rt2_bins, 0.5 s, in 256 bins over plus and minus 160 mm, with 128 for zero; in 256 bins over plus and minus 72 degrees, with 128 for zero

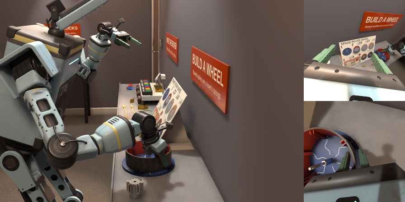R 531 -238 46, 35 26 -90, 57 -82 -1, 26. L 382 400 444, 80 -43 -42, -48 -88 0, 110. Camera 496 -1443 630, -1 96 -27, 100 1 0

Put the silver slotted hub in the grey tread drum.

0 127 127 159 128 128 128 194 128 128 128 128 128 128 0
